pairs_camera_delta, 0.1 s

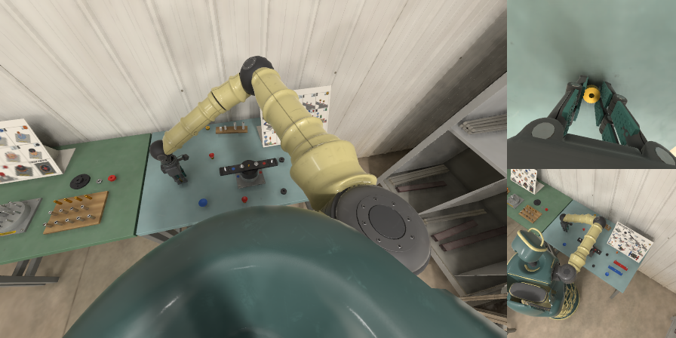R -385 49 900, 0 55 84, 38 77 -51, 24. Base. Head -33 57. Camera 802, 0 -55 -84

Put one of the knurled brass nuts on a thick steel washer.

position x=+4 y=-9 z=-13 rotation rx=+0.0 ry=-1.1 rz=-1.7 grip=-24 | head pan=+0.1 tilt=+0.0
